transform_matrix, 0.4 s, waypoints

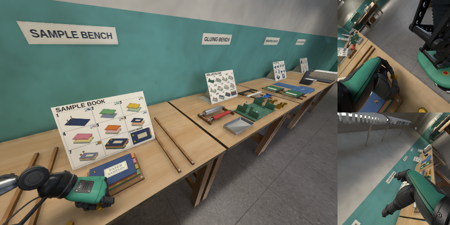R 202 -319 1459, 90 44 8, 41 -89 20, 96, tips 15 -12 123, 21 106 124, 4 106 125, -13 107 122, -28 104 102. L 322 202 852, 1 -1 -100, -6 100 -1, 6, tips 18 -31 106, 18 -61 108, 6 -45 63, -10 -42 56, -22 -42 51. Base. Camera 140 -9 1335, 84 -9 -53, -10 -100 1
right matrix: -0.156 0.414 0.897 0.202 0.144 -0.888 0.436 -0.319 0.977 0.197 0.079 1.459; gripper: 0.096; thumb: 0.015 -0.012 0.123; index: 0.021 0.106 0.124; middle: 0.004 0.106 0.125; ring: -0.013 0.107 0.122; little: -0.028 0.104 0.102
left matrix: -0.998 -0.057 0.013 0.322 -0.057 0.998 -0.007 0.202 -0.012 -0.007 -1.000 0.852; gripper: 0.006; thumb: 0.018 -0.031 0.106; index: 0.018 -0.061 0.108; middle: 0.006 -0.045 0.063; ring: -0.010 -0.042 0.056; little: -0.022 -0.042 0.051
base: 0.000 0.000 0.000

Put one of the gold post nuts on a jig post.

right matrix: -0.157 0.414 0.897 0.202 0.144 -0.888 0.436 -0.319 0.977 0.197 0.079 1.459
left matrix: -0.989 -0.145 0.007 0.356 -0.145 0.989 -0.006 0.221 -0.006 -0.007 -1.000 0.893; gripper: 0.000; thumb: 0.018 -0.036 0.104; index: 0.019 -0.054 0.105; ring: -0.011 -0.042 0.056; little: -0.021 -0.042 0.051
